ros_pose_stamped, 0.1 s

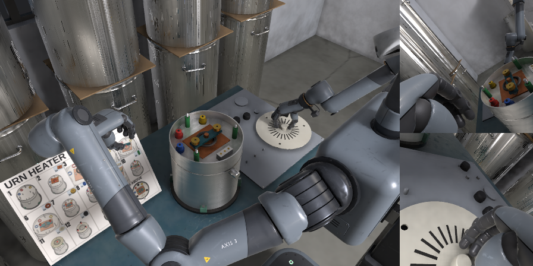R 457 -321 32, 0 0 -100, 88 48 0, 34, tips 16 22 124, 26 72 125, 6 72 125, -13 40 67. L 523 367 373, 10 -33 -94, -26 90 -35, 20, tips 17 -29 123, 25 -65 125, 6 -65 124, -14 -66 121. Base. Camera -51 624 991, 52 -48 -70, -67 -74 0
right_pose: {position: {x: 0.4571, y: -0.3206, z: 0.0321}, orientation: {x: -0.508, y: -0.861, z: 0.002, w: 0.001}}
right_gripper: {position: 0.0340}
right_thumb: {thumb_x: 0.0164, thumb_y: 0.0217, thumb_z: 0.1237}
right_index: {index_x: 0.0258, index_y: 0.0721, index_z: 0.1248}
right_middle: {middle_x: 0.0056, middle_y: 0.0723, middle_z: 0.1246}
right_ring: {ring_x: -0.0131, ring_y: 0.0403, ring_z: 0.0665}
left_pose: {position: {x: 0.5231, y: 0.3668, z: 0.3728}, orientation: {x: -0.140, y: 0.975, z: -0.173, w: 0.026}}
left_gripper: {position: 0.0197}
left_thumb: {thumb_x: 0.0168, thumb_y: -0.0285, thumb_z: 0.1233}
left_index: {index_x: 0.0251, index_y: -0.0649, index_z: 0.1249}
left_middle: {middle_x: 0.0056, middle_y: -0.0645, middle_z: 0.1244}
left_ring: {ring_x: -0.0142, ring_y: -0.0655, ring_z: 0.1211}
base: {forward: 0.0000, left: 0.0000, turn_left: 0.000}

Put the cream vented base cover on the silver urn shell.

right_pose: {position: {x: 0.4575, y: -0.3206, z: 0.0318}, orientation: {x: -0.508, y: -0.861, z: 0.001, w: 0.000}}
right_gripper: {position: 0.0334}
right_thumb: {thumb_x: 0.0164, thumb_y: 0.0230, thumb_z: 0.1237}
right_index: {index_x: 0.0258, index_y: 0.0706, index_z: 0.1248}
right_middle: {middle_x: 0.0056, middle_y: 0.0708, middle_z: 0.1246}
right_ring: {ring_x: -0.0131, ring_y: 0.0404, ring_z: 0.0669}
left_pose: {position: {x: 0.5231, y: 0.3671, z: 0.3727}, orientation: {x: -0.140, y: 0.974, z: -0.174, w: 0.026}}
left_gripper: {position: 0.0201}
left_thumb: {thumb_x: 0.0166, thumb_y: -0.0277, thumb_z: 0.1238}
left_index: {index_x: 0.0247, index_y: -0.0648, index_z: 0.1251}
left_middle: {middle_x: 0.0056, middle_y: -0.0647, middle_z: 0.1245}
left_ring: {ring_x: -0.0146, ring_y: -0.0654, ring_z: 0.1212}
